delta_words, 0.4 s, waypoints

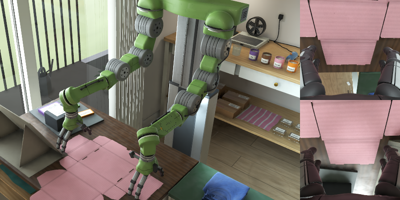R -315 1066 1374, 2 100 3, -62 4 -78, 126, tips 18 -86 140, 18 85 140, -18 85 140, -18 -85 140. L 39 1067 1096, 2 100 3, 62 -4 78, 126, tips 18 85 140, 18 -86 140, -18 -86 140, -18 85 140. Base. Camera 1968, 3 51 86, 100 -5 0

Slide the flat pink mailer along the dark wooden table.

R right 0t500500500i500500500m500500500r500500500 L down 9t500500499i500500500m500500500r500500500 B500500500
